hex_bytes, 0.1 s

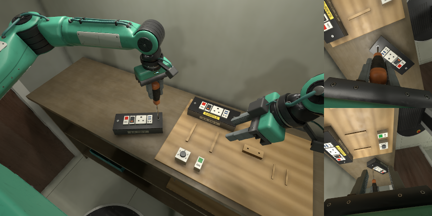R 176 391 258, -49 83 27, -49 -1 -87, 46. L -42 432 446, 0 100 0, -87 0 -49, 29. Base. Camera 635, -3 76 65, 100 4 0

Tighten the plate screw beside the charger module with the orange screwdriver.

8008008008008008009447FF8068017F5802A88D40800800800
